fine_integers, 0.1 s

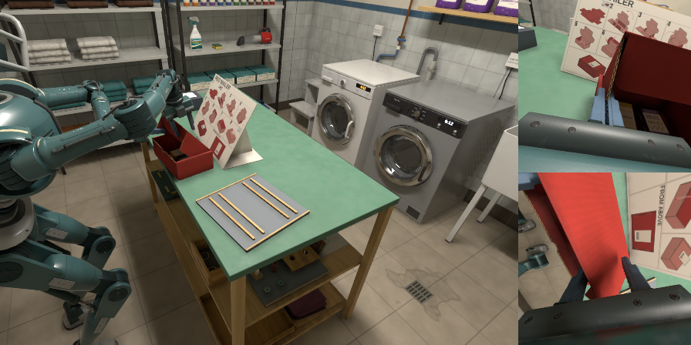R 554 -49 168, 20 1 -98, 98 0 20, 56. L 508 102 110, 97 5 -23, 6 -100 2, 2. Base. Camera 197 -1059 697, 48 67 -57, 83 -56 4
55365,-4905,16765,21177,21145,2246,5589,50763,10174,11043,-24491,-886,-19310,233,0,0,0

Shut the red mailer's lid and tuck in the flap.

55625,-4959,16710,21135,21057,2355,5536,50683,10082,11005,-24686,-925,-19417,0,-10,9,-3
